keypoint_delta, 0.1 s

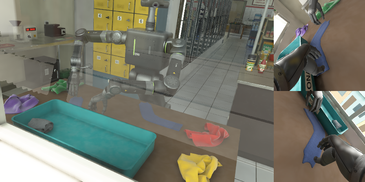R -358 614 1370, 1 100 -3, 8 -3 -100, 36, tips 15 21 125, 21 72 125, 4 73 125, -13 73 122, -28 75 109. L -167 615 1144, -2 100 2, 89 3 -46, 36, tips 15 -22 124, 21 -72 125, 4 -73 125, -13 -74 122, -28 -75 109. Base. Camera 1463, 3 38 92, 100 -9 0

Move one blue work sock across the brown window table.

R500502500499500505500500496t500500500i500500500m500500500r500500500 L499502500497500502505500498t500500500i500500501m500500501r500500500l500500500 B500500500
